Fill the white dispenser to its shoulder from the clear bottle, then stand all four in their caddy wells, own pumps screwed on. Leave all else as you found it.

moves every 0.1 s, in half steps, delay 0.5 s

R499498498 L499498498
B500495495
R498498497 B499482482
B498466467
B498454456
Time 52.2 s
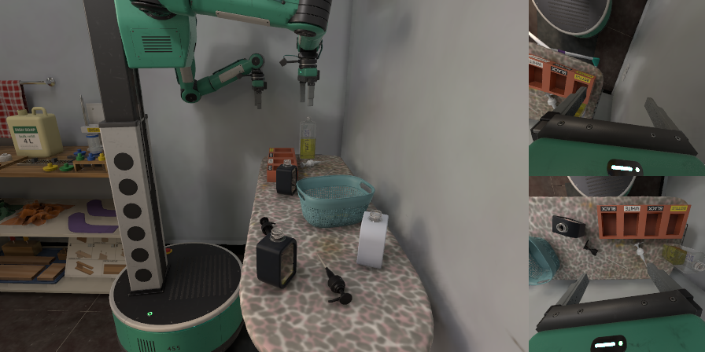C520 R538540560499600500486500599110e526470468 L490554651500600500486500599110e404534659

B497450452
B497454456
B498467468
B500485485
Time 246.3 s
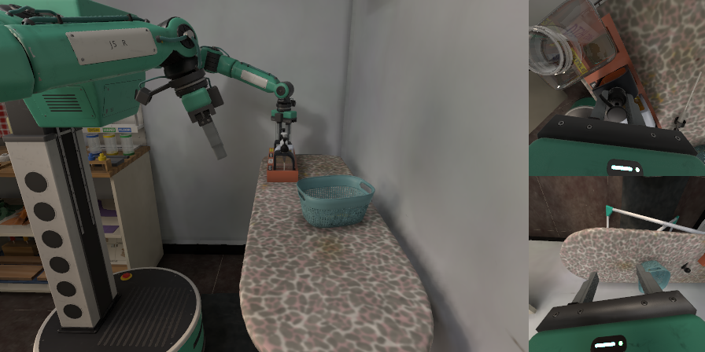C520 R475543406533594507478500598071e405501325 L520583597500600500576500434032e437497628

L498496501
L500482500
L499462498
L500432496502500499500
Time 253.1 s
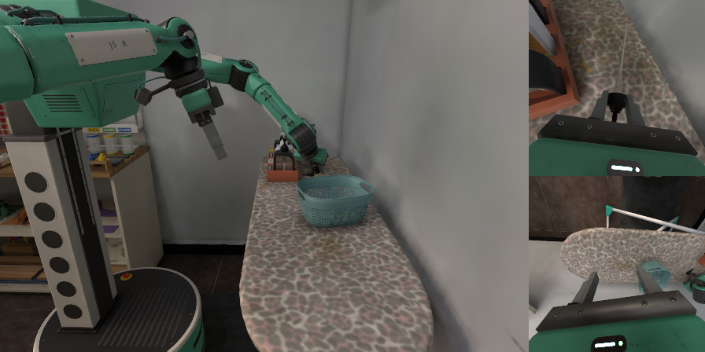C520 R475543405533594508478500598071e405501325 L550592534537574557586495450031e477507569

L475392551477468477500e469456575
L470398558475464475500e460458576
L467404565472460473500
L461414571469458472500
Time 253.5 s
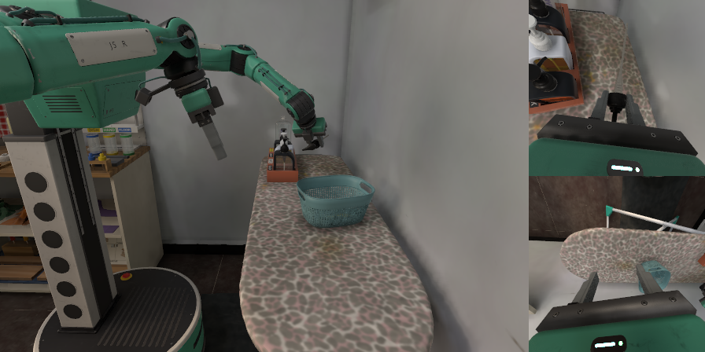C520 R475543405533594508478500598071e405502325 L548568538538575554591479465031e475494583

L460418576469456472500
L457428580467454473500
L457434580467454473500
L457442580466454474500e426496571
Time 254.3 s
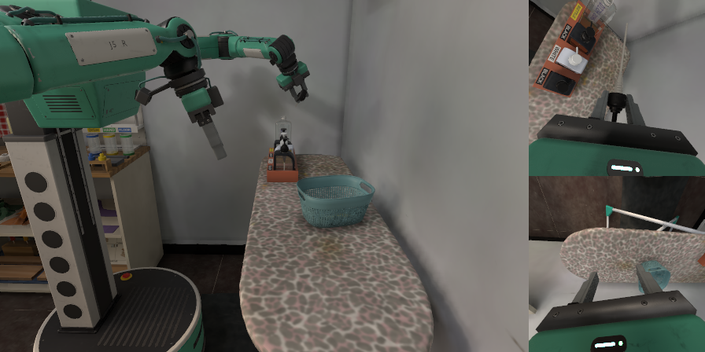C520 R475543405533594508478500598071e405502325 L535531563541580544579445527031e455484613

L456472578464450480500
L457478575464450480500
L459480574462450481500
L461484571464452482500
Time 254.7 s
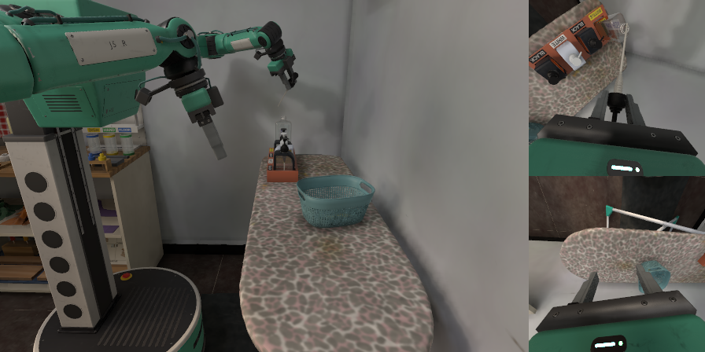C520 R475543406533594508478500598071e405501325 L525520582543583536548445568031e434484630

L464486564465452484500
L468492555466452486500
L474494542467456488500
L482496528475466490500
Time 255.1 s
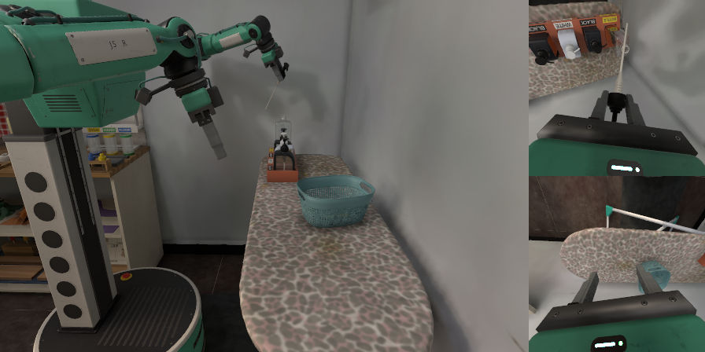C520 R475543406533594507478500598071e405501325 L516515598544585529512462592031e416486639

L489496516484476493500
L494498506492488498500
L498498501497496499500
hold
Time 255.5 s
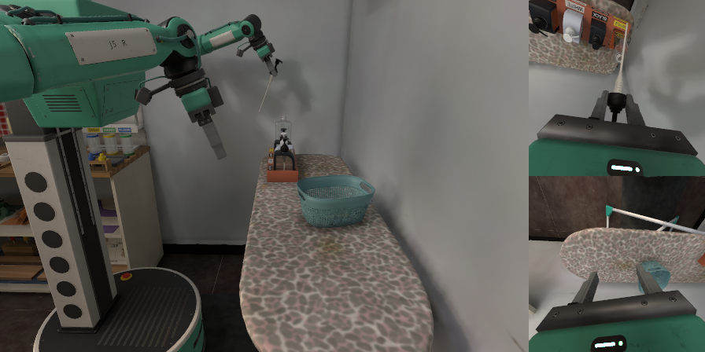C520 R475543406533594507478500598071e405501325 L509513611545586522475488596031e403487643

hold
hold
hold
hold
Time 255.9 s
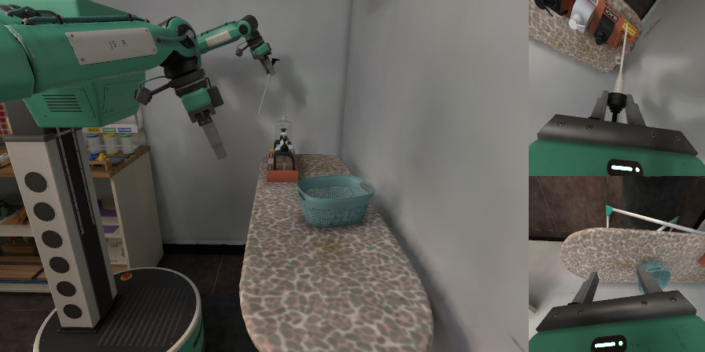C520 R475543406533594507478500598071e405501325 L507513614546587519461500592031e401488643

L497498495
hold
hold
hold
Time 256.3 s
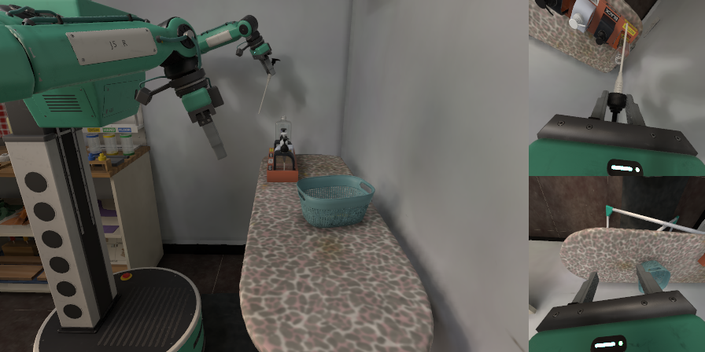C520 R475543406533594507478500598071e405501325 L507513614546587519461500592031e401488643

L509494504502500492500
L525492510507500484500
L541492517512500474500
L552494520515502467500
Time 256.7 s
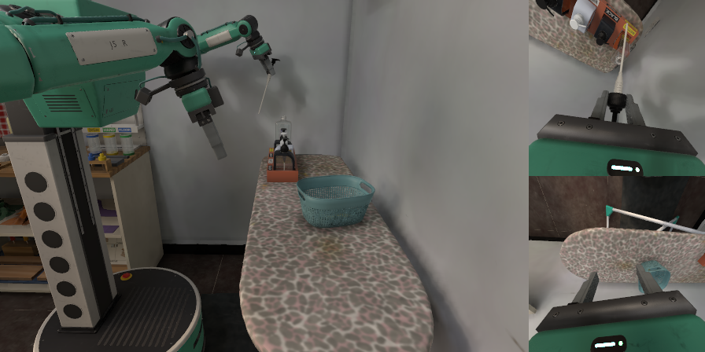C520 R475543406533594507478500598071e405501325 L507513614546587520461500592031e401488643

L552498520513502468500
L545502517510500475500
L531506512505500485500
L516508507
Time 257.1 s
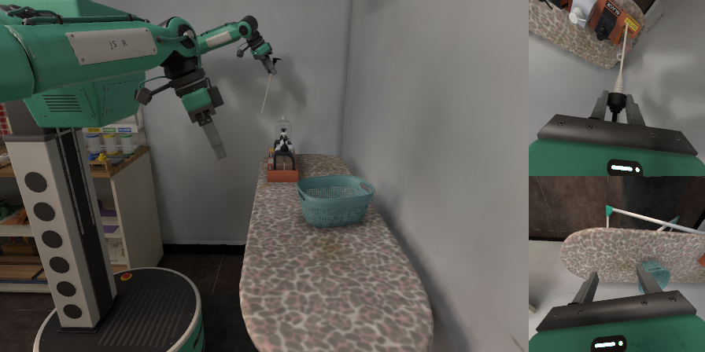C520 R475543406533594507478500598071e405501325 L511512615552582522461500592031e401488643

L504504502
hold
hold
L497500499
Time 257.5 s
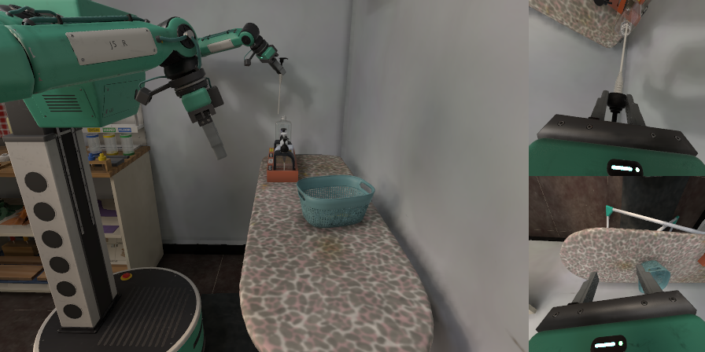C520 R475543406533594507478500598071e405501325 L521512619567568529461499592031e401489643

L497504499
L497508499
L497508499
L497508499
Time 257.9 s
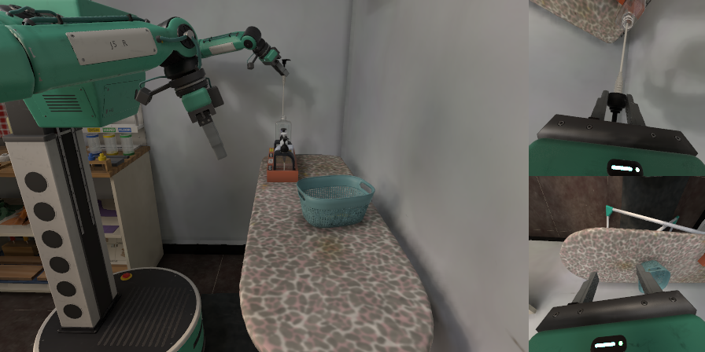C520 R475543406533594507478500598071e405501325 L523513620568568528462500592031e401489643

L499508498
L499506498
hold
hold
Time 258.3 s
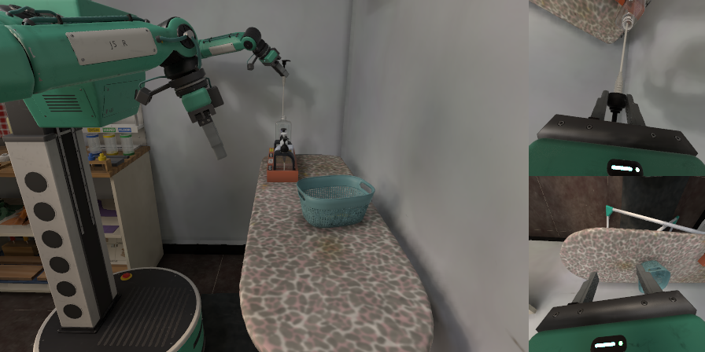C520 R475543406533594507478500598071e405501325 L523515620568568528462500592031e401489643

L497498499
hold
L497504499
L497518499
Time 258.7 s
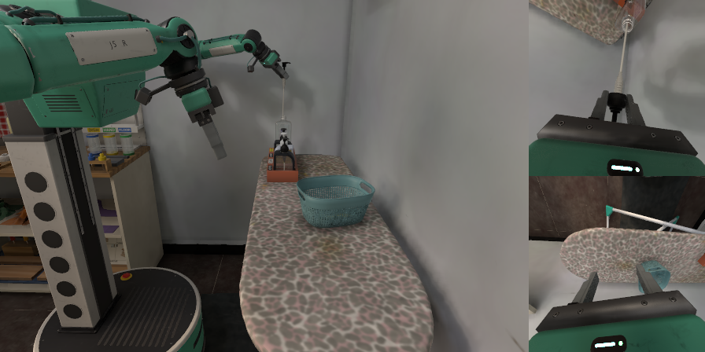C520 R475543406533594507478500598071e405501325 L523517620568568528462500592031e401490643

L497536499
L497556499
L496568498
L495572499e505504501
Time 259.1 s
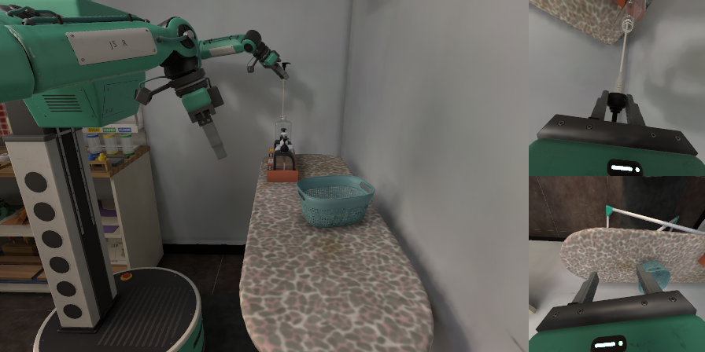C520 R475543406533594507478500598071e405501325 L523517620568568528462500592031e401490643

L496572500e506504499
L497572499e509506499
L497562499
L497544499
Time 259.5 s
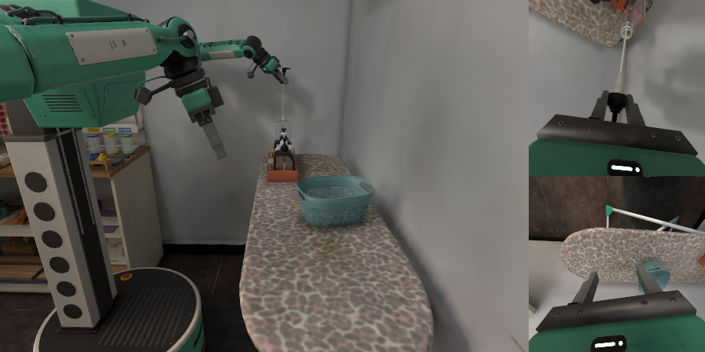C520 R475543406533594507478500598071e405501325 L523526620568568528462500592031e401491643

L497526499
L497510499
hold
hold
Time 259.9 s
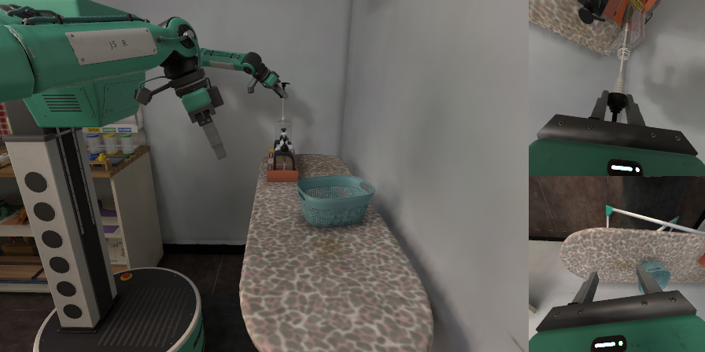C520 R475543406533594507478500598071e405502325 L523542620568568528462500592031e402492643

hold
hold
L498506501502498499500
L499518503
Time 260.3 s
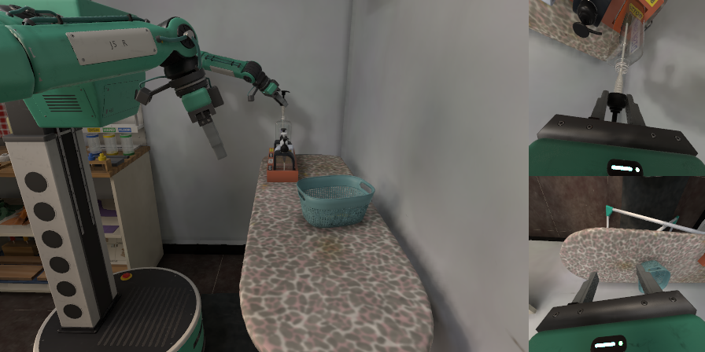C520 R475543406533594507478500598071e405501325 L523547620568568528462500592031e402493643

L498530501
L497536499
L497538499
L497536499
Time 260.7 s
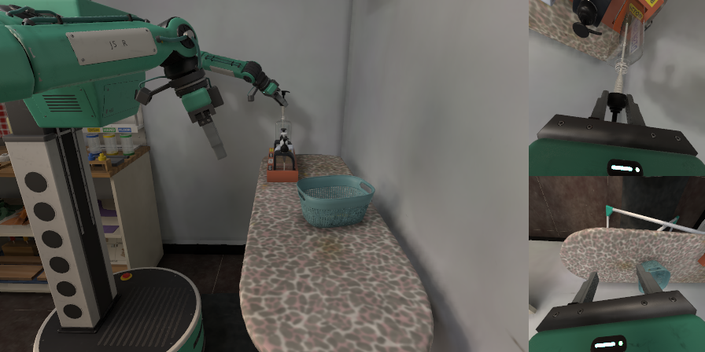C520 R475543406533594507478500598071e405501325 L523547620568567529462500592031e402493643

L497522499
hold
hold
hold
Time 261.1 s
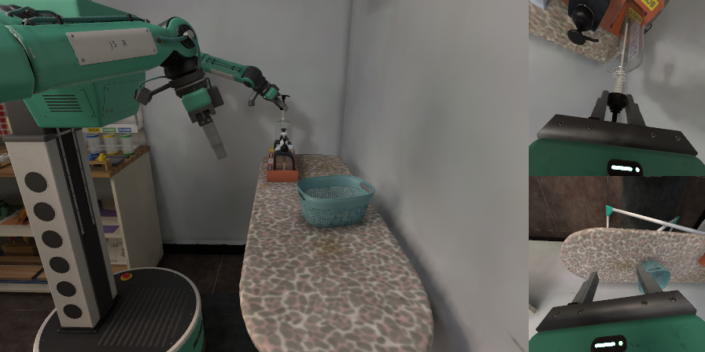C520 R475543406533594507478500598071e405502325 L523554620568567529461499592031e404494643

hold
L500498500499500503500
L503500501495500510500
L504502502493500519500
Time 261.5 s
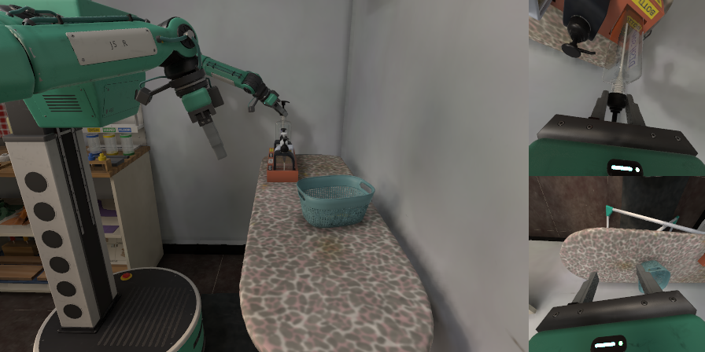C520 R475543406533594507478500598071e405501325 L523558620568567529461499592031e404495643

L503504501493500519500
L502504499495500510500
L497502499
L493498497
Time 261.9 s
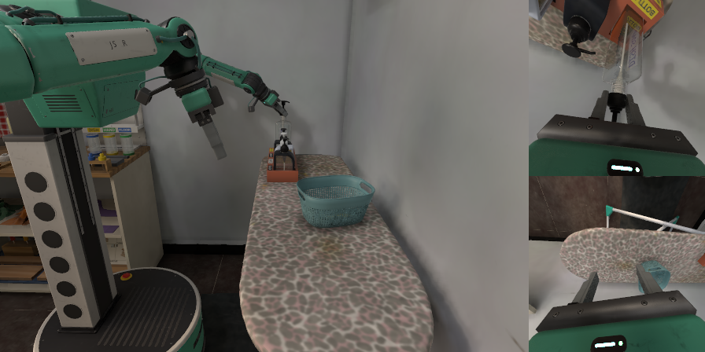C520 R475543406533594507478500598071e405502325 L523558621567568529461499592031e405495642

L491498496
L491498496502500499500
L492500498505500492500
L495500499508500483500
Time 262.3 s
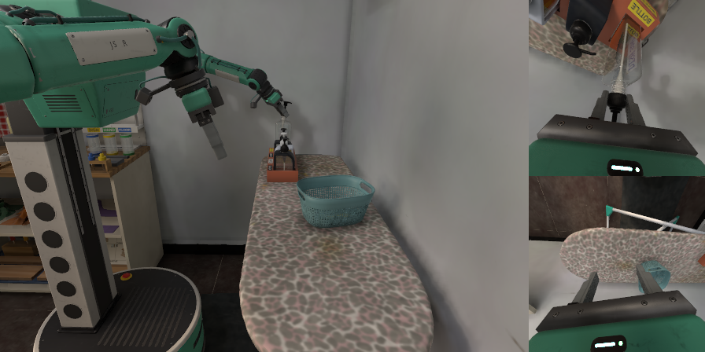C520 R476543406533594507478500598071e405502325 L524560621559576526461499592031e407495642

L497502499507500481500
L500504500504500488500
L500506500
L502508499
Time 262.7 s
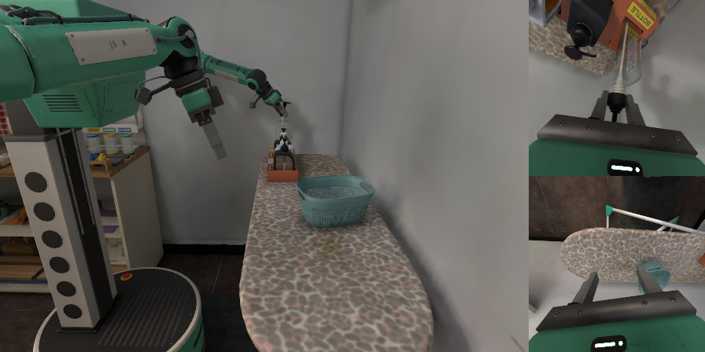C520 R475543406533594507478500598071e405501325 L523560620560576526461499592031e407495642

L502508499
L500506500
L498506501
L497506499
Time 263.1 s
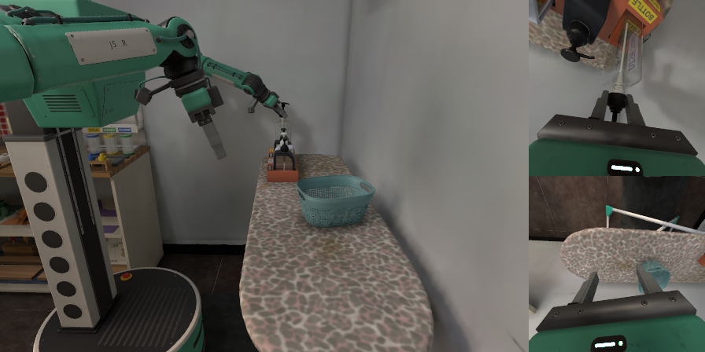C520 R475543406533594507478500598071e405501325 L523561620567568529461499592031e405496642

L497506499
L500498500500500500500
L498498501
hold
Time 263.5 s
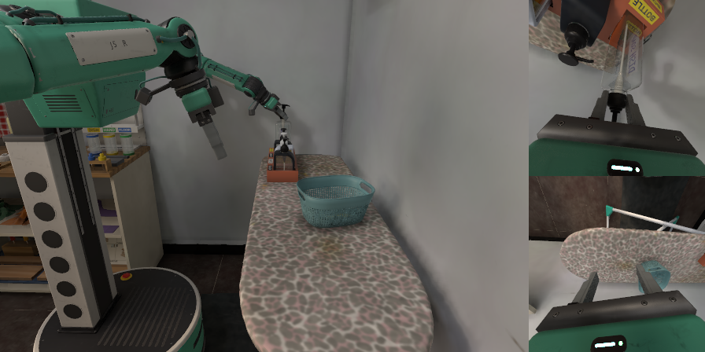C520 R475543406533594507478500598071e405501325 L523563620568567529461499592031e406496642

hold
hold
hold
hold
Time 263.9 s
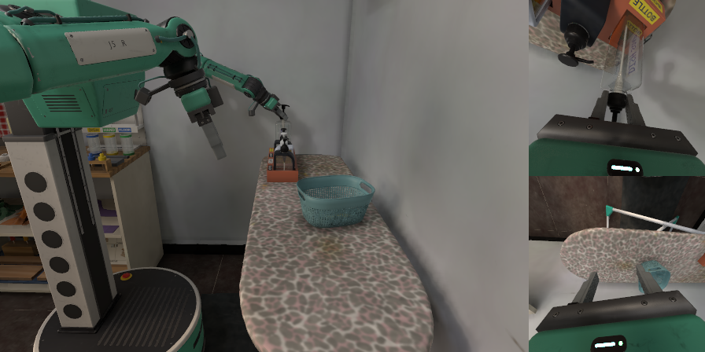C520 R475543406533594507478500598071e405502325 L523563620568567529461499592031e406496642

hold
L497498499500500500517
hold
hold
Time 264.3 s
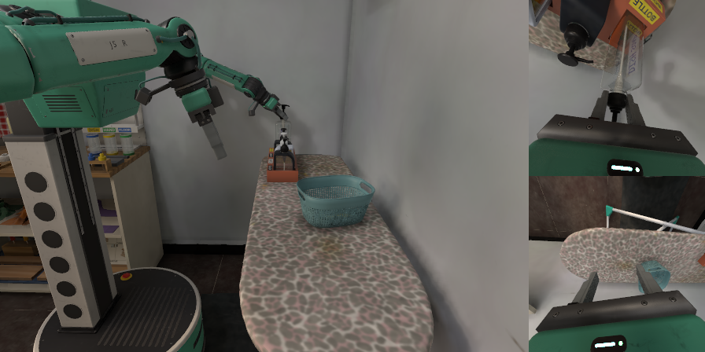C520 R475543406533594507478500598071e405502325 L523563620568567529461499592031e406496642

hold
hold
L490492495
L479484492498500501500
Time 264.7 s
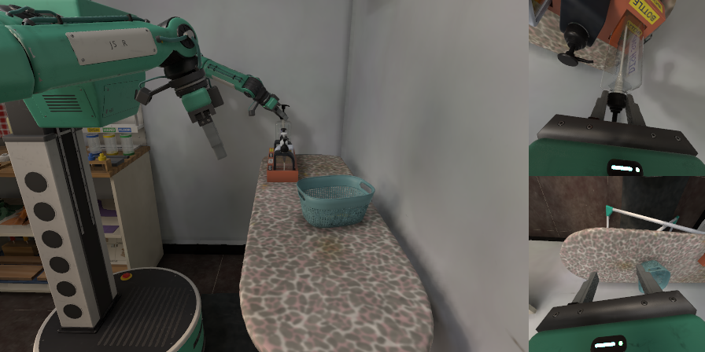C520 R475543406533594507478500598071e405502325 L523563620568567529461499592041e405496642

L467470488494496501500
L460458485489490502500
L468450487479478504500
L486448492465468505500
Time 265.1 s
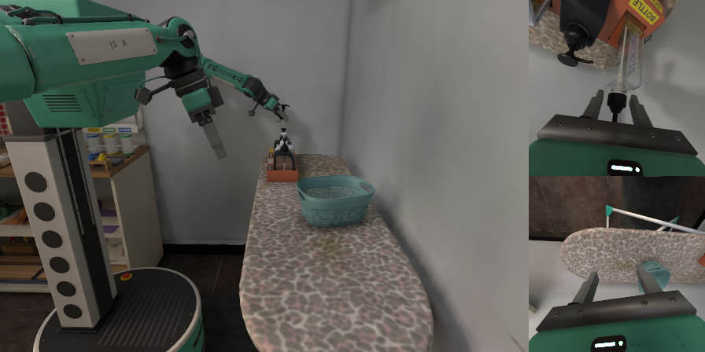C520 R475543406533594507478500598071e405502325 L523563620568567529461499592048e405496642

L499456498456458508500
L505466501453452508500
L508476502454448509500
L507478503457446510500
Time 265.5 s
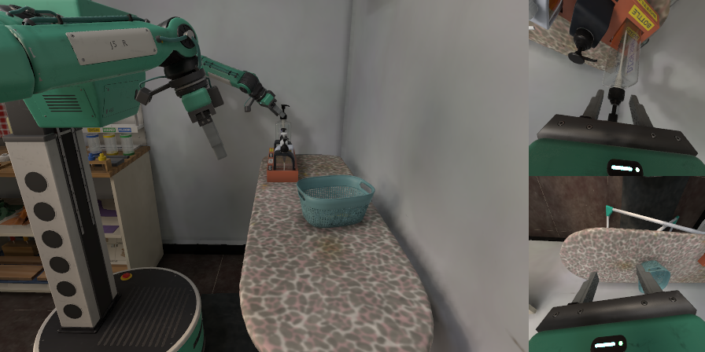C520 R475543406533594507478500598071e405501325 L516556618566570529456504590048e400493644

L507482503461446512500
L508486505462444514500
L509490504464442515500
L509492504469440514500e544496487
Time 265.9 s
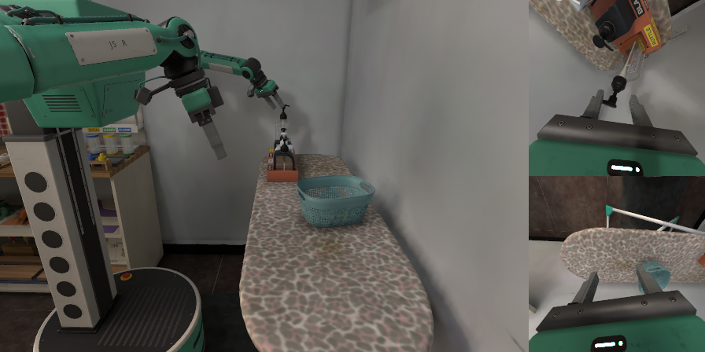C520 R476543406533594507478500598071e405502325 L516548618554581523431527567048e403493643

L508494502472440515500
L507494503473438517500
L507496503476438519500
L507498503479438520500
